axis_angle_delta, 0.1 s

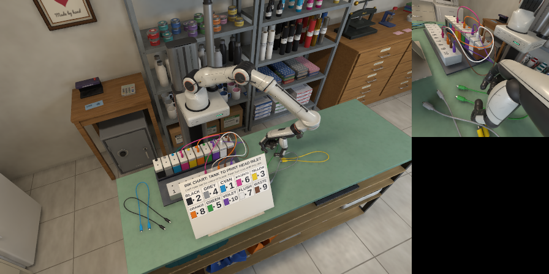R 582 257 910, 23 -30 -93, -80 -60 0, 17, tips 24 40 154, 24 94 157, 9 62 105, -14 57 94, -30 55 84. Base. Camera 1252 -312 1960, -66 19 -73, 35 93 -7

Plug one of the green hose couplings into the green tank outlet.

position: 1.2 -1.1 -1.0; rotation: -0.08 0.06 0.99 0.8; gripper: 1.1; thumb: 0.1 0.5 -0.1; index: 0.1 -0.6 -0.1; middle: 0.0 0.0 -0.1; ring: 0.0 0.0 0.0; little: 0.0 0.0 0.0
